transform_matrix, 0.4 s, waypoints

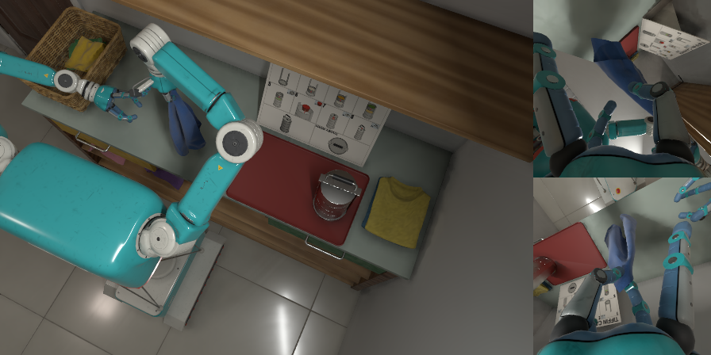R 388 -108 385, 1 0 -100, 93 36 1, 0, tips 0 -5 123, 83 0 119, 0 3 123, -83 0 119. L 375 69 198, 13 -91 -39, 99 16 -5, 28, tips 0 21 123, 96 0 108, 0 -21 123, -96 0 109. Base. Camera -44 -583 1330, 31 14 -94, 40 -92 0
right matrix: -0.361 0.932 0.010 0.388 0.932 0.361 -0.002 -0.108 -0.005 0.009 -1.000 0.385; gripper: 0.000; thumb: 0.000 -0.005 0.123; index: 0.083 0.000 0.119; middle: 0.000 0.003 0.123; ring: -0.083 0.000 0.119
left matrix: -0.110 0.986 0.129 0.375 0.380 0.161 -0.911 0.069 -0.919 -0.051 -0.392 0.198; gripper: 0.028; thumb: 0.000 0.021 0.123; index: 0.096 0.000 0.108; middle: 0.000 -0.021 0.123; ring: -0.096 0.000 0.109
base: 0.000 0.000 0.000

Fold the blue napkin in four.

right matrix: -0.531 0.847 0.009 0.387 0.847 0.531 0.000 -0.109 -0.005 0.008 -1.000 0.385; gripper: 0.001; thumb: 0.000 0.022 0.102; index: 0.085 0.000 0.117; middle: 0.000 -0.032 0.088; ring: -0.085 0.000 0.117
left matrix: -0.131 0.983 0.131 0.377 0.366 0.171 -0.915 0.064 -0.921 -0.071 -0.382 0.195; gripper: 0.029; thumb: 0.000 0.021 0.124; index: 0.096 0.000 0.109; ring: -0.097 0.000 0.109
